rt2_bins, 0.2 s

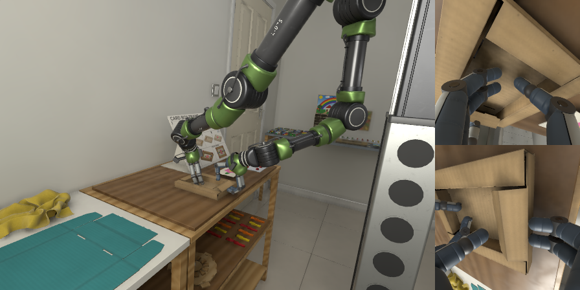R 436 -14 821, 49 2 -87, -87 -3 -49, 48, tips 0 -32 130, 12 33 128, -12 33 128. L 550 -11 814, -27 -14 -95, 52 -85 -3, 16, tips 0 17 145, 12 -16 146, -12 -16 146. Base. Camera -34 796 1195, 52 -83 -22, -84 -54 6

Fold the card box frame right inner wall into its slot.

0 128 128 128 128 128 128 162 128 128 128 128 128 128 128 128 128 128 128 128 128 128 128 221 128 128 128 128 128 128 128 128 128 128 128 128
